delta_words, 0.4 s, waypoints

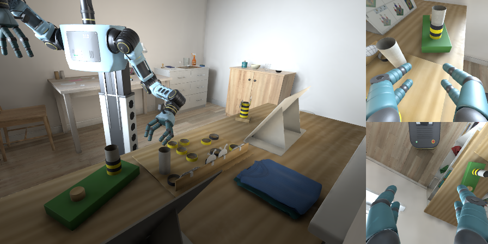R -598 53 713, 0 100 0, 95 0 -32, 112, tips 19 -66 131, 19 66 131, -19 66 131, -19 -66 131. L -107 389 737, -38 61 -69, -88 0 48, 58, tips 19 37 131, 19 -37 131, -19 -37 131, -19 37 131. Base. Camera 478, 1 39 92, 100 -3 0

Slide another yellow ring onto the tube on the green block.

R right 0 tipaway 0 L right 65 down 22 away 78 ccw 5 open 1t500500500i500500500m500500500r500501500 B500500500
